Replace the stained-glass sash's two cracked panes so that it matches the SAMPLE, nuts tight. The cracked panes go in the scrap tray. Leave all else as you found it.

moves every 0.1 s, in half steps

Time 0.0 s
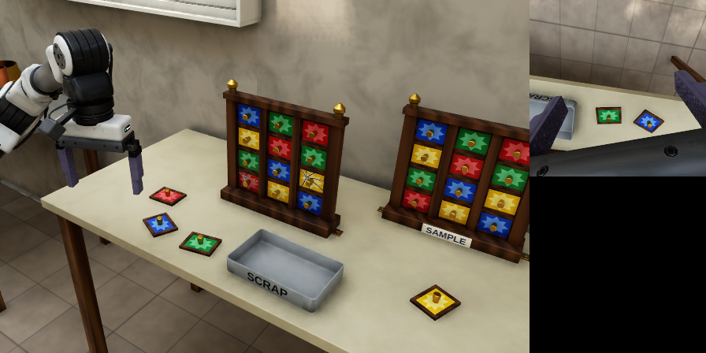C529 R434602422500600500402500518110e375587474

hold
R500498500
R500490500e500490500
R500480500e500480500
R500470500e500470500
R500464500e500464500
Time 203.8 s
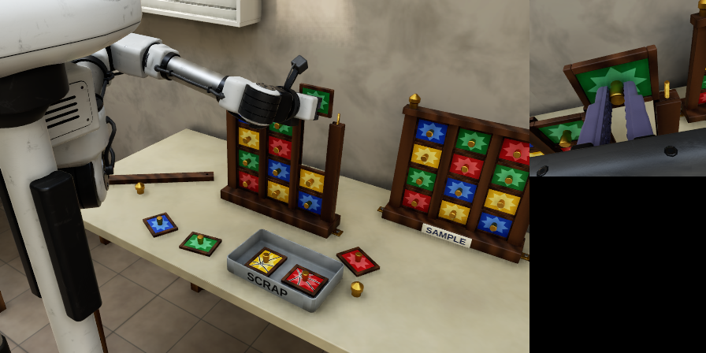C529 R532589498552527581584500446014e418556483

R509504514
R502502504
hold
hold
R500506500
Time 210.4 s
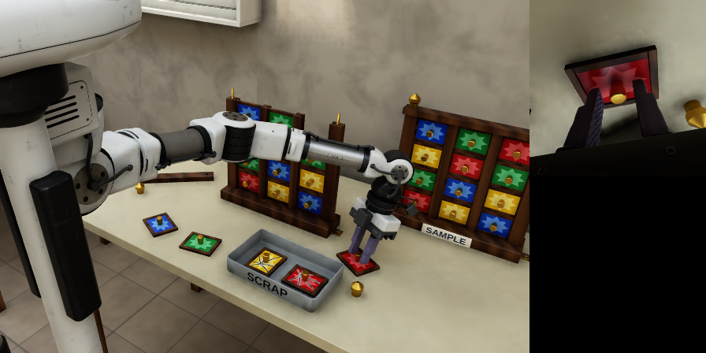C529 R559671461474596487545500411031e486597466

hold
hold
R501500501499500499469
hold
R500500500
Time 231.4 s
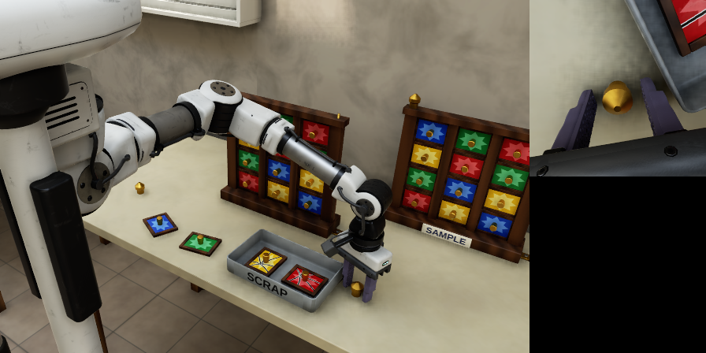C529 R554673435500600500440500580046e479583473

hold
R500498500500500500460
R500500500500500500460
R500500500500500500460
hold
R500500500500500500469
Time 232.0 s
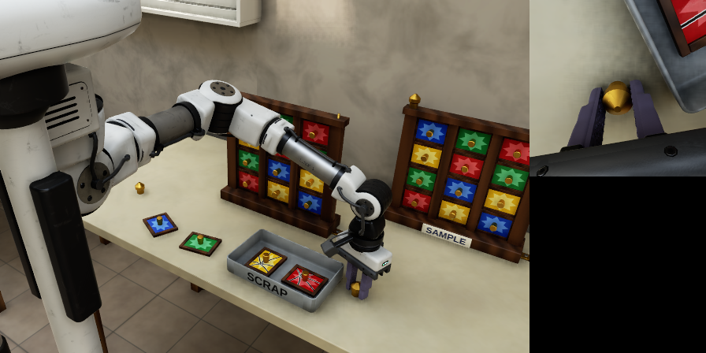C529 R554673435500600500440500580026e478583473

hold
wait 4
R500486500
R500466500
R498438511500494500500
R493416526501482501500e475450513
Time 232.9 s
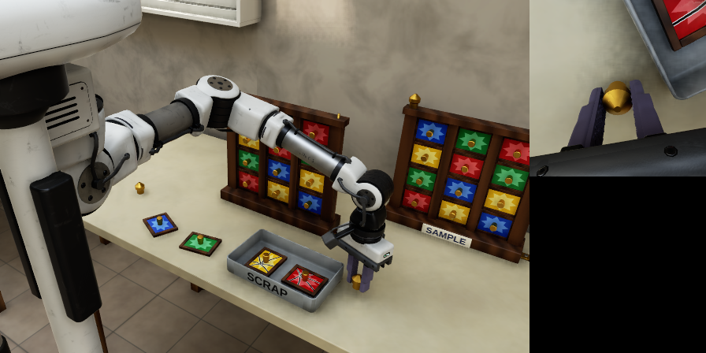C529 R554668435500600499439501579026e477580474

R487402545500454500500e464438516
R482398562500426500500e450440520
R478396572500408500500e448438516
R477396573500402500500e451436510
R478396572501400501500e453436504
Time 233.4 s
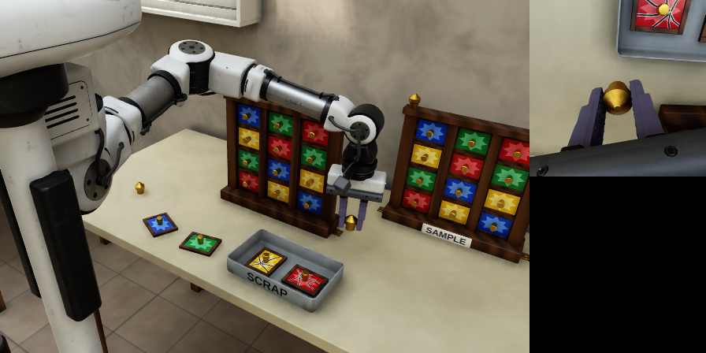C529 R549638452501600500402500521026e464563478

R480396573500400500500e459436498
R480396573500400500500e459454501
R478396572500400500500e465468501
R478396572500400500500e470482503
R480396573500400500500e479476497
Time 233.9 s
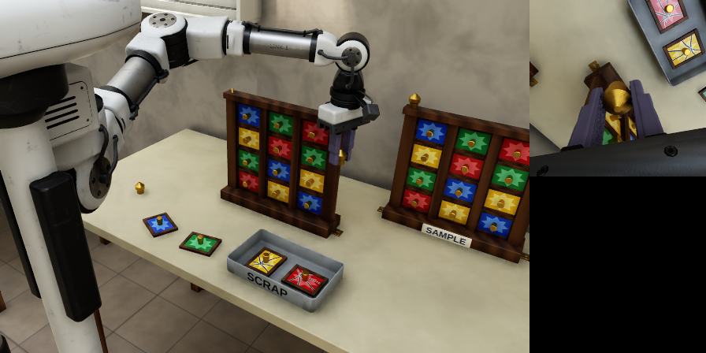C529 R544612470500600500420500440026e453551479

R480400571500406500500e484460488
R484408566501416501500e492454482
R494432564501440501500e506468484
R506460559500464500500e521486489
R515484546500484500500
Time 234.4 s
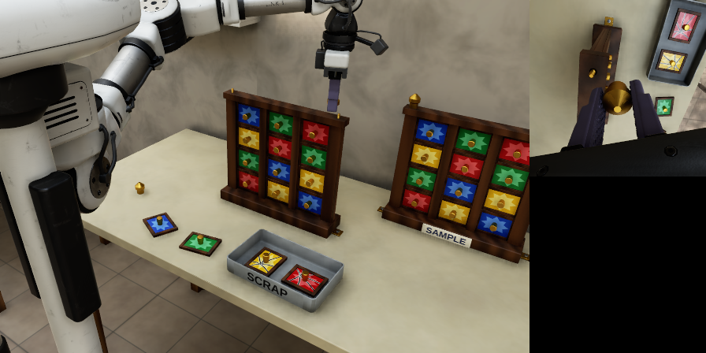C529 R541588490500600500483500401026e453543475

R514500532
R509506516
R503502505
hold
hold
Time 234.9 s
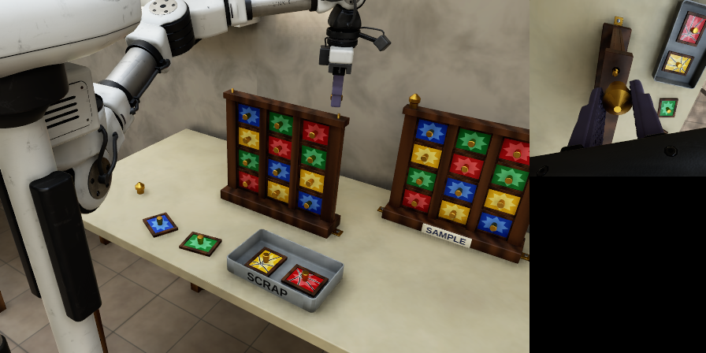C529 R543588495500600500485500401026e456544475

R507504498500498500500
R513510498500496500500
R513512498500494500500
R507514498
R503514500500496500500
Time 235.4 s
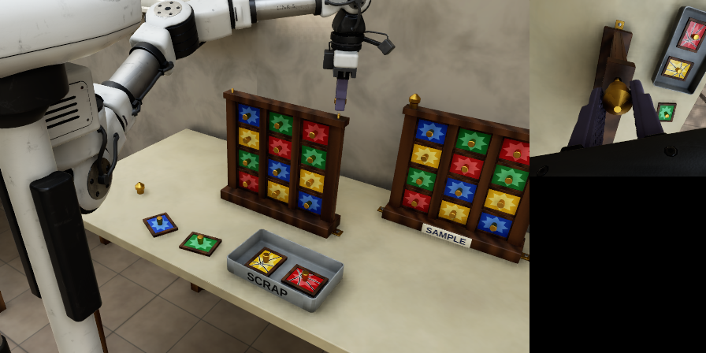C529 R545590494500600500488500401026e458546475

R500516500500498500500
R500514500
R500510500
R500506500
hold
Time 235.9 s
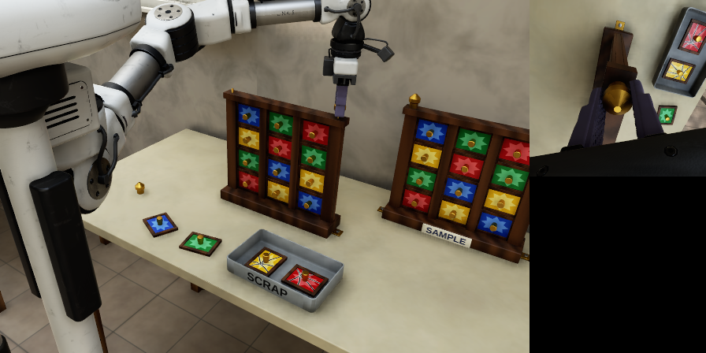C529 R545594494500600500489500401026e458547475

hold
hold
R500502500500516500500
R500506500500536500500
R500504500500566500500e500506503
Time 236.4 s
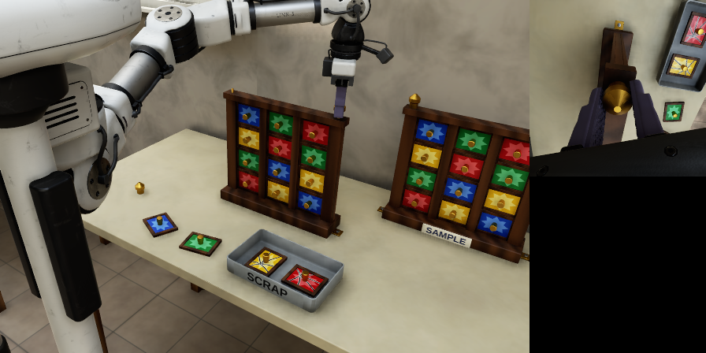C529 R545595494500600500477500403026e458548476

R500502500500592500500
R501502499500606500500e500514506
R500502497500608500500
R500502497500608500500e500514506
R499502499500608500500
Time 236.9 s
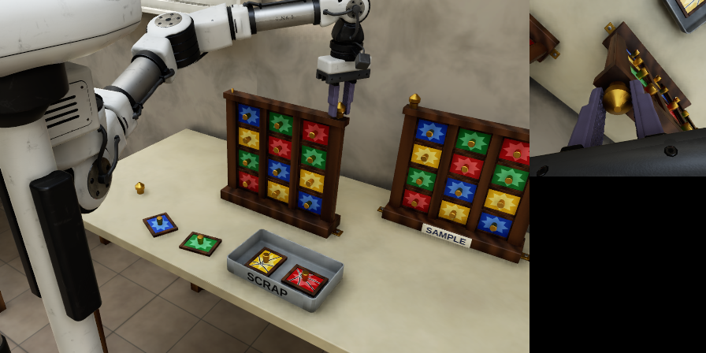C529 R545595494500600500407500463026e458551477

R499502499499608501500e502514504
R500502497499608501500
R500502497500608500500e502512504
R499502499499608501500
R499502499499608501500e500512503
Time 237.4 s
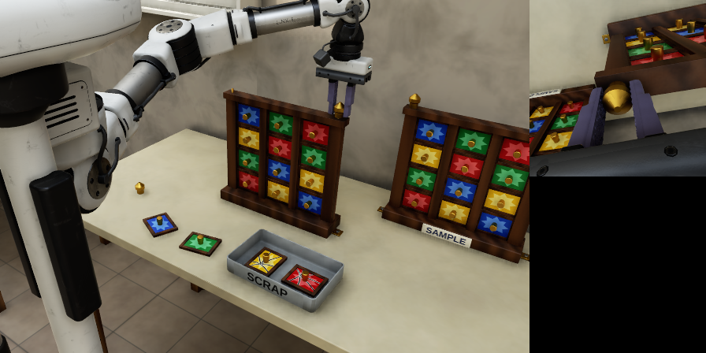C529 R546595494500600500419500559026e459555478

R499502499499608501500
R499502499499608501500e501510501
R499502499500608500500
R499502499500608500500e500508503
R499502499499608501500
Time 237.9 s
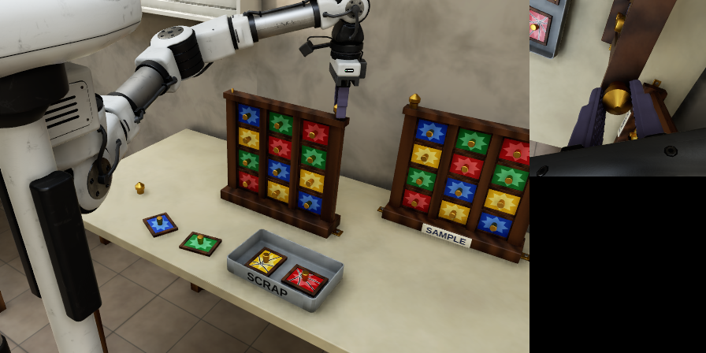C529 R546595494501600500498500600026e459558479

R497502500500608500500e503508503
R497502500500608500500
R497502500500608500500e503508503
R497502500500608500500
R497502500500608500500e501504501
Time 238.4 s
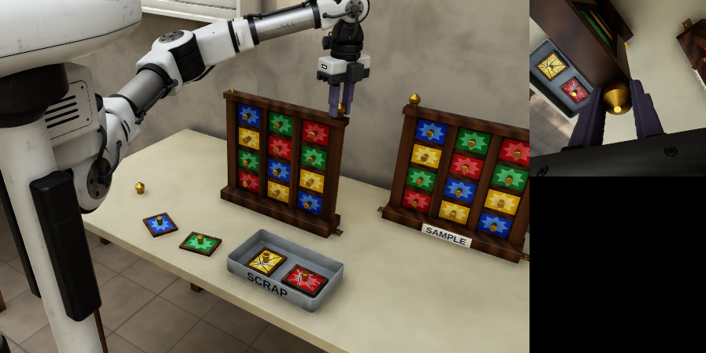C529 R546595494501600500589500545026e460560479

R497502500500608500500e499486499
R499502501500608500500e497484497
R499502501500608500500
R499502501500606500500e501506501
R500502500500606500500
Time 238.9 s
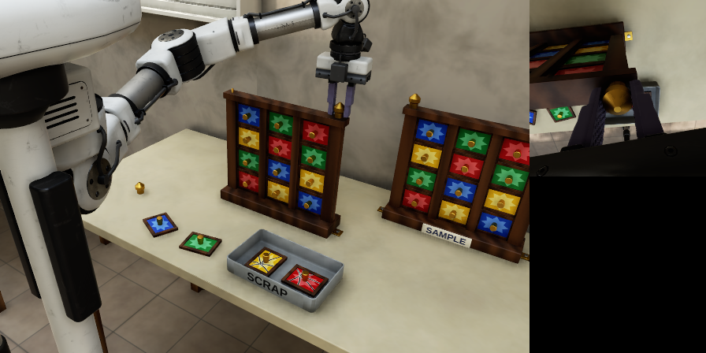C529 R545595494500600500585500448026e459559479

R500502500500608500500e501506501
R500502500500602500500
R500502500500564500500
hold
hold
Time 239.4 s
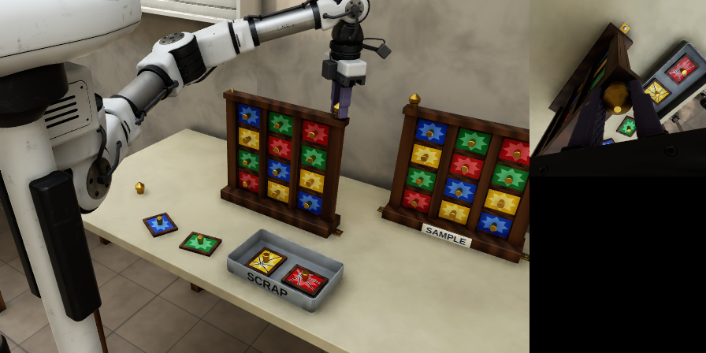C529 R545595494500600500533500406026e460561480

hold
R500502500500500500510
R500502500500500500509
hold
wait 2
R500500500
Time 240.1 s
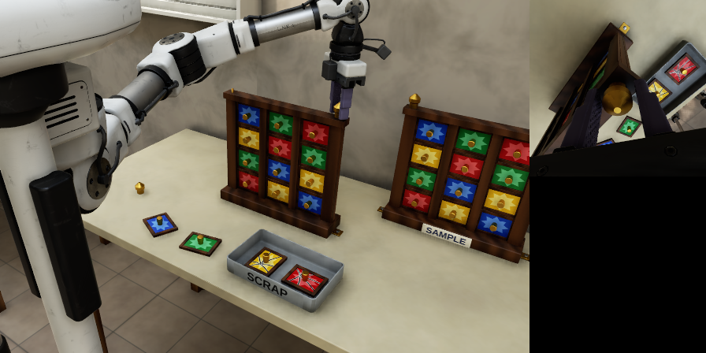C529 R545595494500600500533500405035e460561480

R500500500500474500500
R500500500500430500500e499490499
R500500500500400500500
R500500500500392500500e499492499
R500500500500390500500
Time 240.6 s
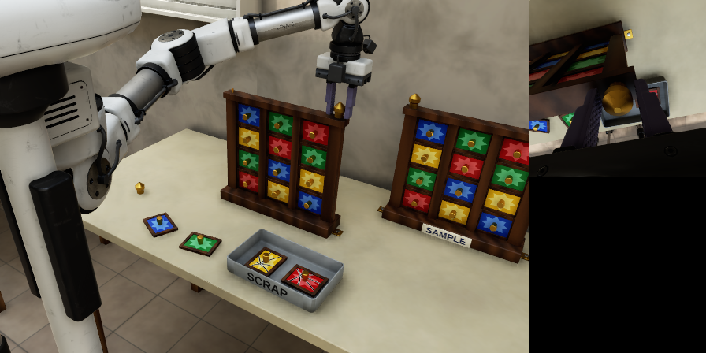C529 R545595494500600500589500453035e459560479

R500500500501388501500e497488497
R500500500500390500500
R500500500500390500500e497488497
R500500500500390500500
R500500500500390500500e497488497
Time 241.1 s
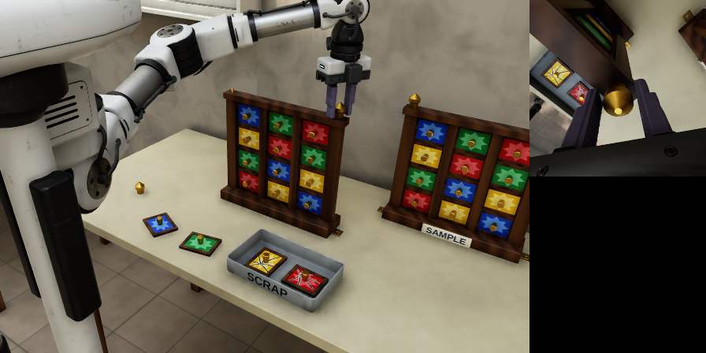C529 R545595494500600500585500553035e459557479

R500500500500390500500
R500500500501390501500
R500500500500390500500e500488497
R500500500500388500500
R500500500500388500500e497484495
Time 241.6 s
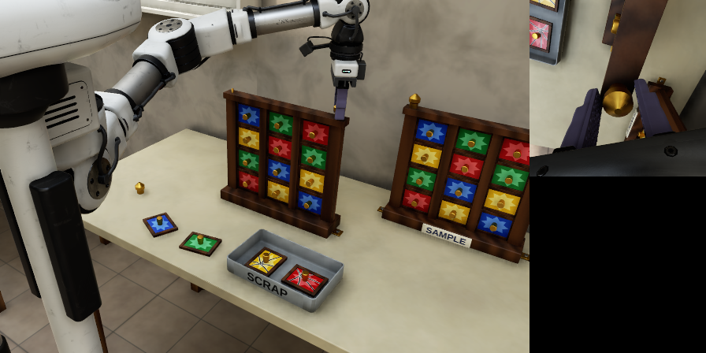C529 R545595494500600500496500600035e458554478

R500500500500390500500
R500498500500390500500e498484496
R500500500500390500500
R500500500500390500500e497484495
R500502500500390500500
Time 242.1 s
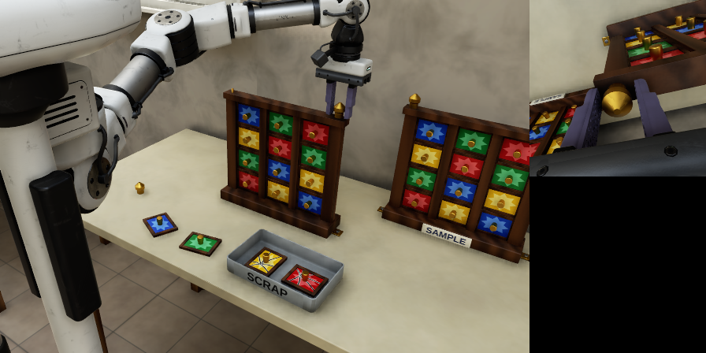C529 R545595494500600500412500547035e458550477

R500500500500390500500e498482493
R500500500500390500500
R501498499500414500500
R500500500500458500500
hold
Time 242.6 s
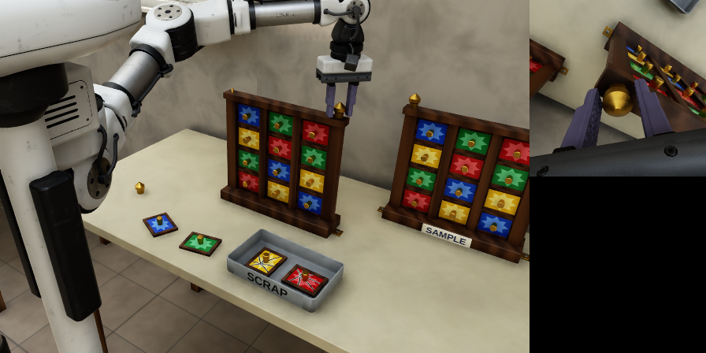C529 R545595494500600500402500479035e458547476

hold
R500500500500502500465
hold
R500500500500500500500
R499500499
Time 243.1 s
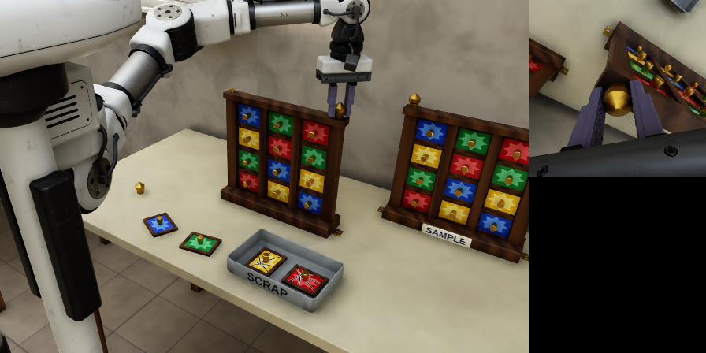C529 R545595494500600500402500479026e458547476

hold
hold
R499500499500524500500e500498500
R499500499500570500500
R499500499500600500500e500514506
R499500499500610500500
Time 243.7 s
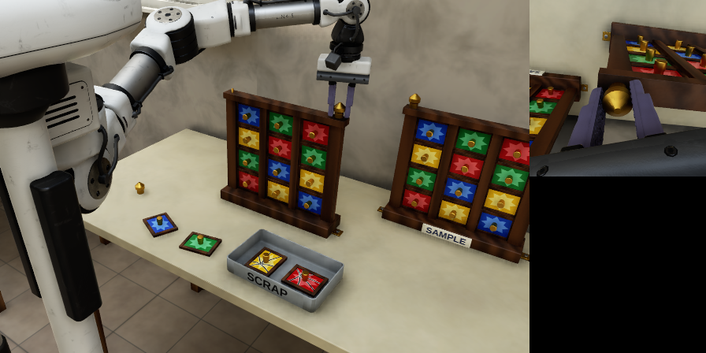C529 R545595494500600500405500532026e458549476

R499500499500612500500e500514506
R499500499500612500500
R499500499500612500500e503514505
R499500499500612500500
R499500499500612500500e502512504
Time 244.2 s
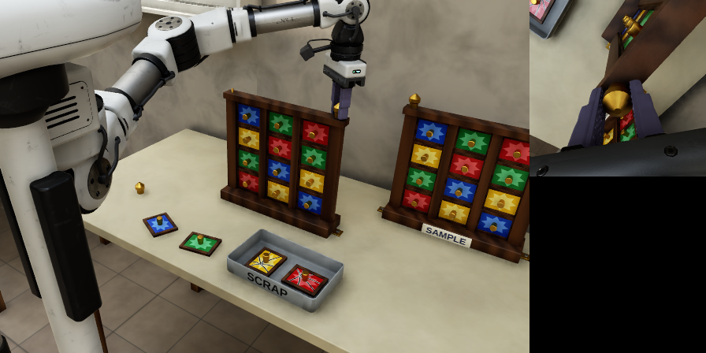C529 R546595494500600500480500598026e458553478

R499500499500612500500
R499500499500612500500e502512504
R499500499500612500500
R499500499500612500500e503510503
R499500499500612500500
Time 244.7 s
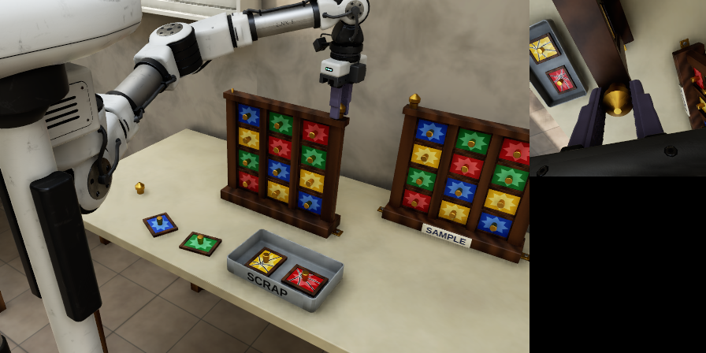C529 R546595494500600500568500574026e458556479

R499500499500612500500e503508503
R499500499500612500500
R499500499500610500500e503508503
R499500499500610500500
R499500499500610500500e501506501
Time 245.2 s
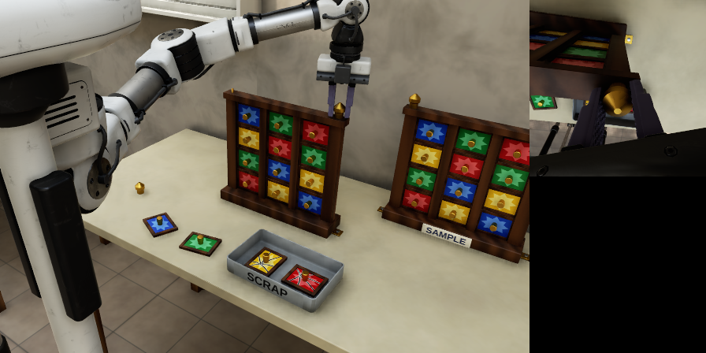C529 R545596494500600500595500468026e459559479

R499500499500610500500
R500500500500610500500e504506501
R500500500500612500500
R500500500500586500500
R499500499500542500500
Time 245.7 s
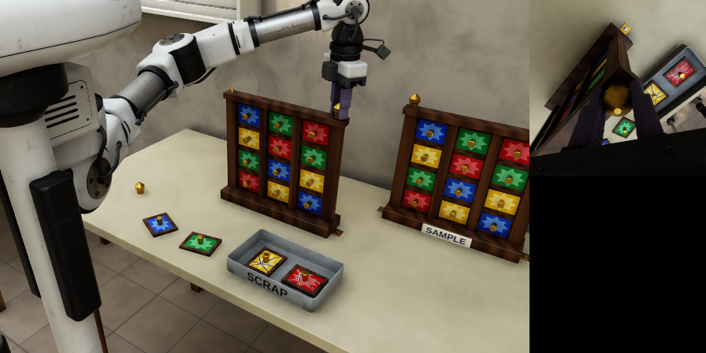C529 R545596494500600500534500406026e460561480

hold
hold
R500500500500498500510
R500500500500498500509
hold
hold
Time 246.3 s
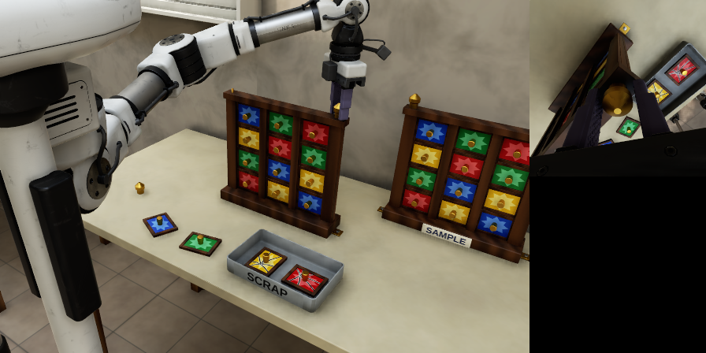C529 R545596494500600500533500406033e460562480

hold
hold
R500500500500492500500
R500500500500454500500e499490499
R500500500500414500500
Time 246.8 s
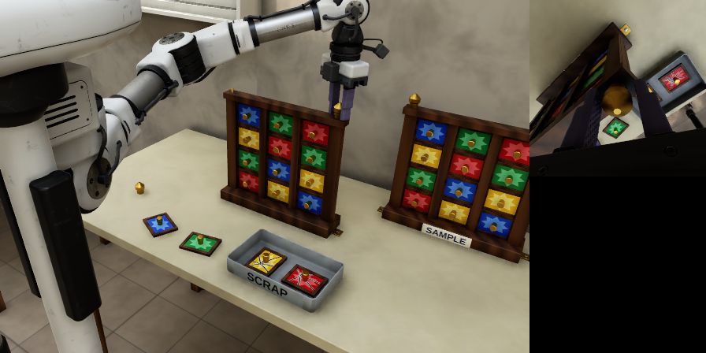C529 R545596494500600500547500411035e460561480

R500498500501394501500e500492497
R500500500500390500500e499490499
R500500500500390500500
R499500501500390500500e494488497
R500500500500388500500
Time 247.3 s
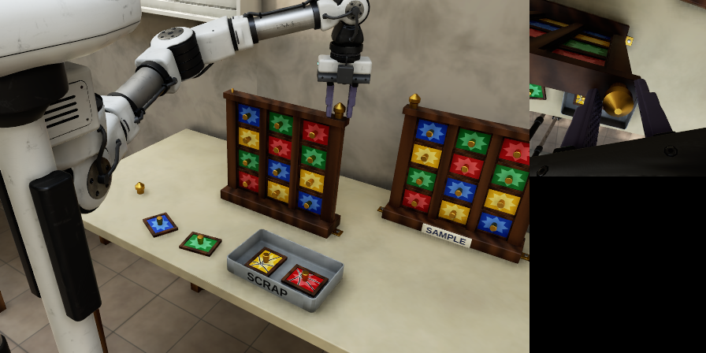C529 R545596494500600500600500504035e459558479

R500500500500388500500
R500500500500390500500e499490499
R500500500500390500500
R499500499500390500500e497488497
R500500500500390500500
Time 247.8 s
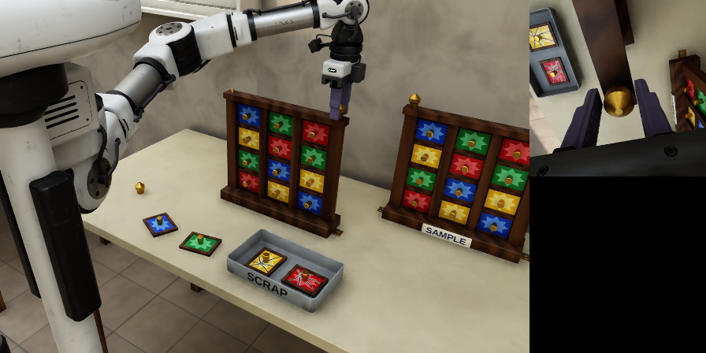C529 R545596494500600500547500588035e458556479

R500500500500390500500e498484496
R501500499500390500500
R500500500501390501500
R500500500500390500500e498486496
R500500500500390500500
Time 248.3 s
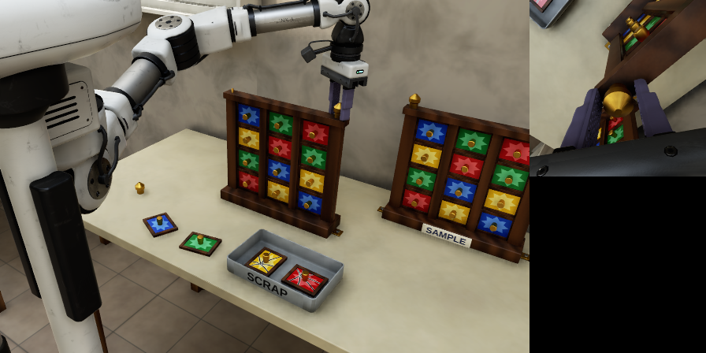C529 R545596494500600500457500590035e458553478

R500500500500390500500e497484495
R501500499500390500500
R500500500500388500500e497484495
R500500500500388500500
R499500501500398500500e498482493
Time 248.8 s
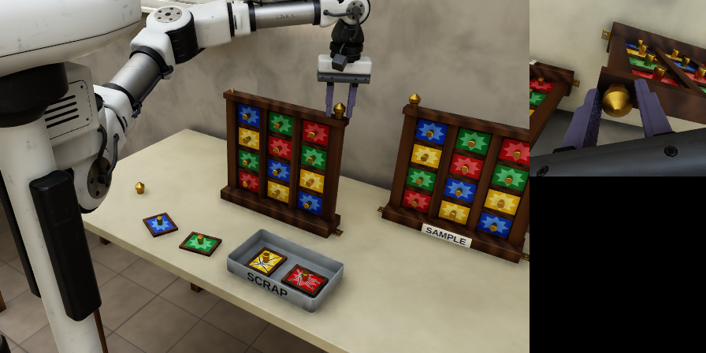C529 R545596494500600500400500498035e458548476

R500500500500436500500
hold
hold
R500500500500500500465
hold
hold
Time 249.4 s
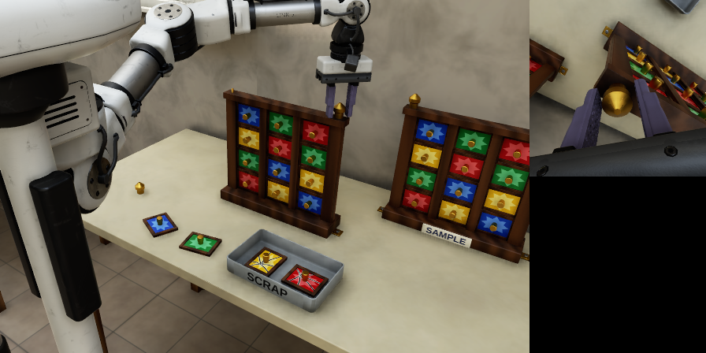C529 R545595494500600500402500479033e458547475

hold
hold
hold
R499500499500508500500
R499500499500546500500
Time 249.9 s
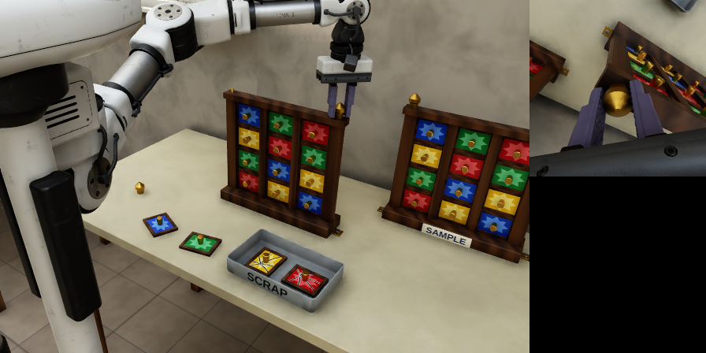C529 R545596494500600500401500485026e458547476

R499500499500588500500e499516507
R500500500500608500500
R500500500500612500500e500514506
R500500500500612500500
R499500499500610500500e500514506
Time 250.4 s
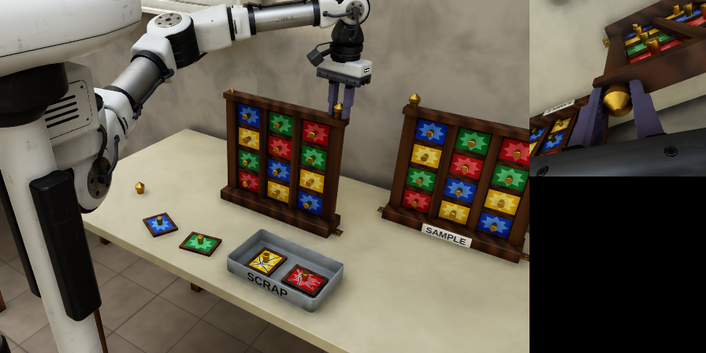C529 R545596494500600500435500576026e458551477

R499500499499610501500
R499500499499610501500e503512503
R500500500500610500500
R500500500500612500500e500510503
R499500499500612500500
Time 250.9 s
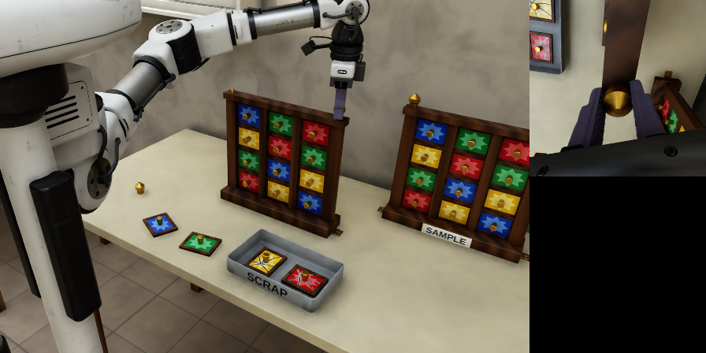C529 R545596494500600500522500597026e458555478

R499500499499610501500e503510503
R499500499499610501500
R499500499499610501500e504510501
R499500499499610501500
R499500499499610501500e501508501
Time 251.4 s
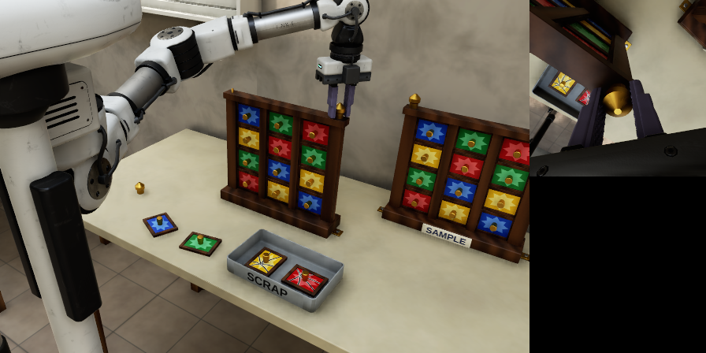C529 R545596494500600500598500520026e459558479

R499500499499612501500
R499500499499612501500e503506500
R499500499499610501500
R499500499499610501500e503506500
R499500499500610503500
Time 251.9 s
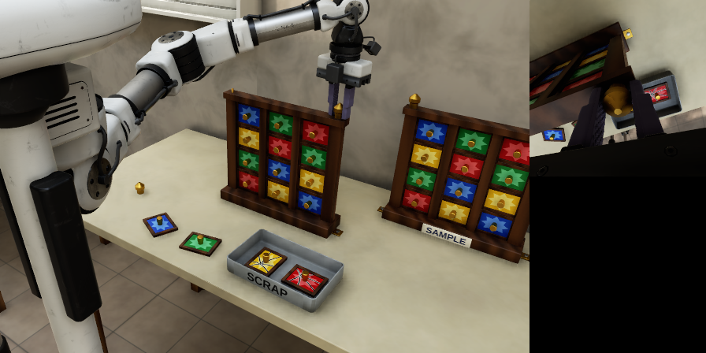C529 R546596494500600500566500425026e459560480

R499500499501602501500
R499500499500564500500
R499500499500524500500e500496500
hold
hold
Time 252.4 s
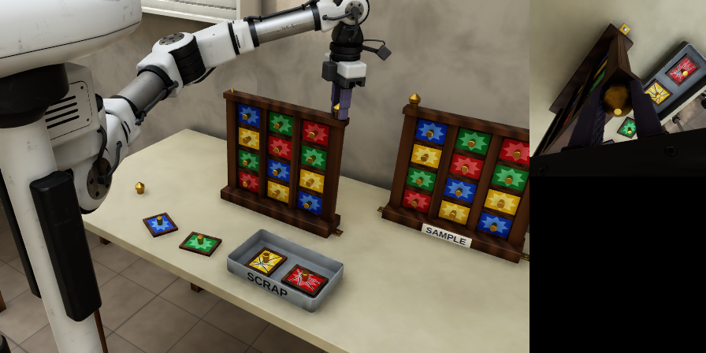C529 R546596494500600500532500405026e460561480

R499500499500498500510
R499500499500498500509
hold
hold
hold
hold
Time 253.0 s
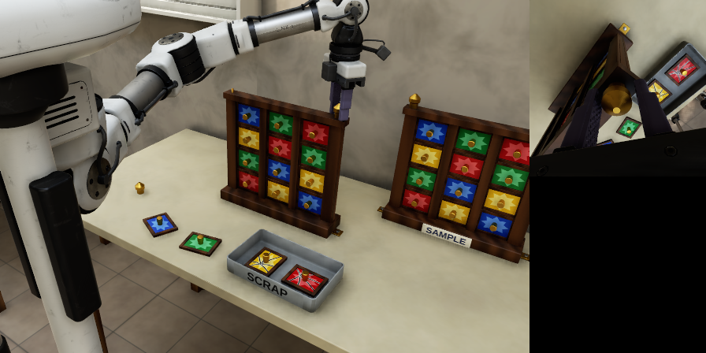C529 R545596494500600500533500406035e459561480

R500500500500492500500
R500500500500454500500
R500500500500412500500e503496500
R500500500500394500500e499490499
R500500500500390500500
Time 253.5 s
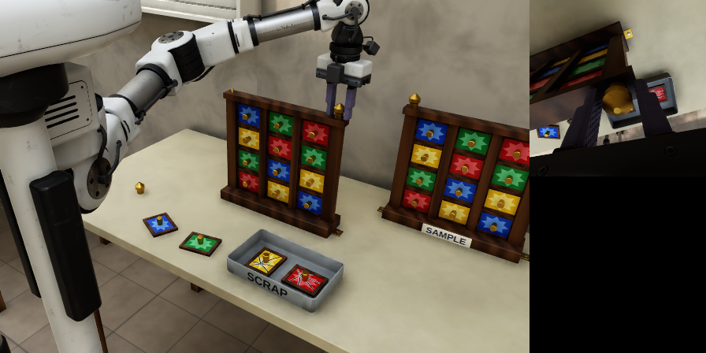C529 R545596494500600500583500445035e459560480

R500500500500390500500e501492499
R500500500500390500500
R499500501500390500500e499490499
R499500501500390500500
R500500500500388500500e500486497
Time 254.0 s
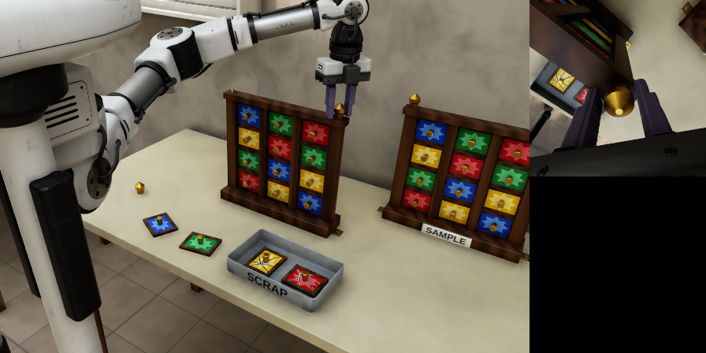C529 R545596494500600500590500544035e459558479

R501500499500388500500
R500500500500390500500e500488497
R500500500500390500500
R500500500500390500500e498486496
R500500500500390500500
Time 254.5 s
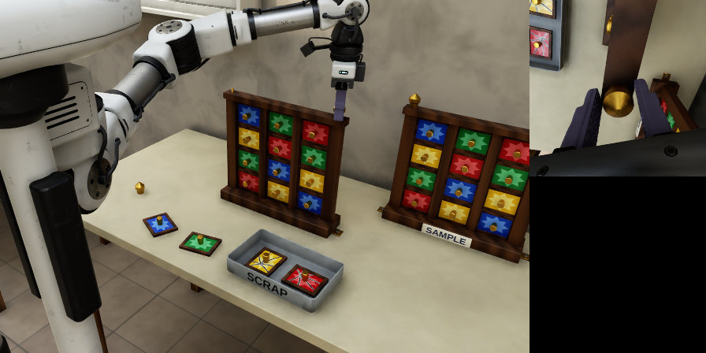C529 R545596494500600500517500599035e458555478

R500500500500390500500e498486496
R500500500500390500500
R500500500500390500500e498484496
R500500500500390500500
R500500500500390500500e497484495
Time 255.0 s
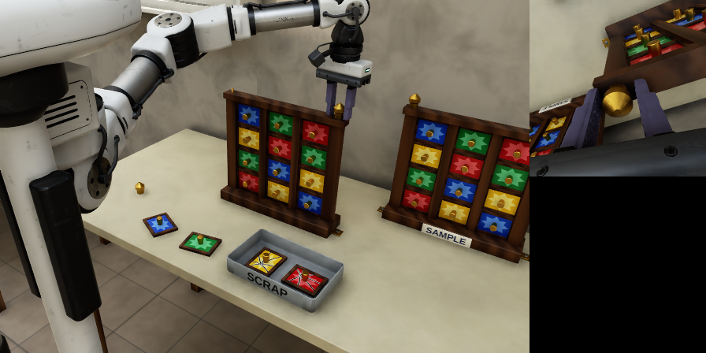C529 R545596494500600500417500556035e458551477

R500500500500390500500
R500500500500390500500e498484493
R500500500500396500500
R500498500500436500500
R500500500500478500500
